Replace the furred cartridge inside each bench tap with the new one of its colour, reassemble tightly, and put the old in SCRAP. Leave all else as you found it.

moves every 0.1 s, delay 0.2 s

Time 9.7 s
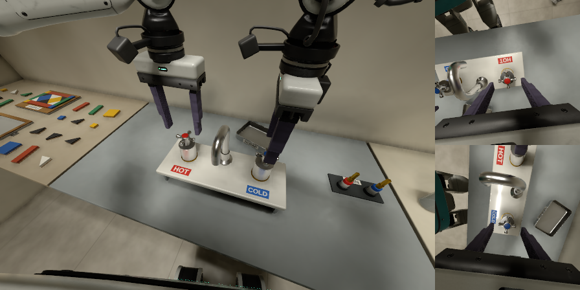C546 R532566314500600500530500595076e590481269 L478566331500600500405500530077e410507300

R500526500 L500526500
R500522500 L500522500
R500515500 L500515500
R500507499 L500507500
hold
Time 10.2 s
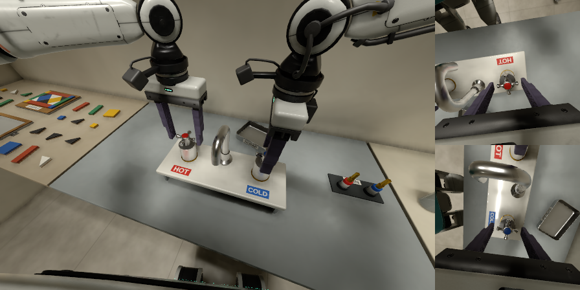C546 R532576314500600500531500595076e590484273 L478577331500600500405500530077e409512302

hold
R500500500500500500468 L500500500500501500467
hold
hold
hold
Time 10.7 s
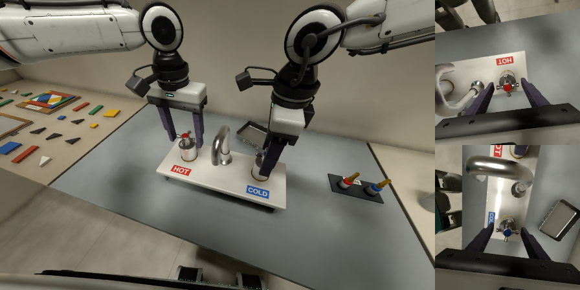C546 R532578314500600500531500595076e590485273 L478578331500600501405500531077e409513302

hold
hold
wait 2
R500492501 L500495500
R500484501e500494493 L500488500
R501477500e500492491 L500480500e503488497
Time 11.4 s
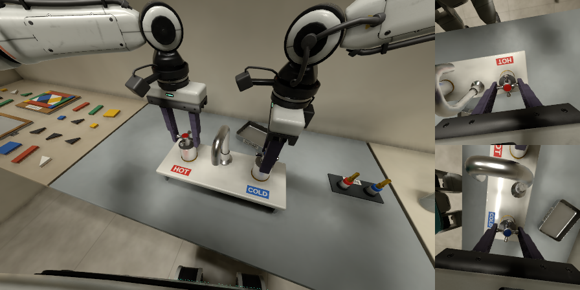C546 R532577314500600500531500595057e590485273 L478578331500600500405500531057e409512302

R502475501500501500500e502493491 L500475500
R510484505500504500500e506497493 L497480499500502500500
R520497509500506500500e512504496 L492490499500505500500
R532507515500507500500e524516501 L483501498500507500500
R541514519500507500500e531526504 L475510497499507500500
